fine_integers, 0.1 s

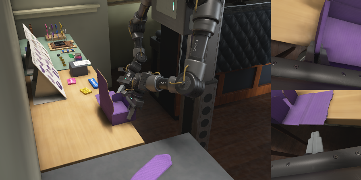R 338 -208 767, 72 43 -54, 43 -89 -14, 0. L 397 124 815, 38 0 -93, 1 -100 0, 9. Base. Camera 832 1291 1650, -33 -81 -48, -92 38 -1
33842,-20823,76727,-24563,-4619,-12755,0,39725,12442,81477,30816,213,6013,895,0,0,0

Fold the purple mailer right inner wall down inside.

36253,-20905,77039,-24449,-2798,-13155,0,39756,12460,81365,30819,213,5934,445,2,2,1
